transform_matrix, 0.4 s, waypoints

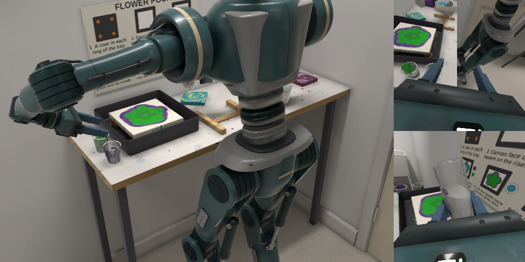R 434 -17 189, 60 79 -11, 76 -52 39, 47. L 228 382 190, -11 -86 -50, -99 13 -1, 72. Base. Camera -763 720 758, 71 -48 -51, -57 -82 -3
right matrix: -0.248 0.763 0.597 0.434 0.316 -0.519 0.794 -0.017 0.916 0.385 -0.113 0.189; gripper: 0.047
left matrix: -0.073 -0.991 -0.112 0.228 -0.490 0.133 -0.861 0.382 0.869 -0.008 -0.495 0.190; gripper: 0.072
base: 0.000 0.000 0.000

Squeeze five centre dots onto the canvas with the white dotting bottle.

right matrix: 0.110 0.923 0.369 0.456 0.089 -0.379 0.921 0.103 0.990 -0.069 -0.124 0.184; gripper: 0.045
left matrix: -0.066 -0.991 -0.115 0.228 -0.483 0.132 -0.866 0.383 0.873 -0.002 -0.488 0.190
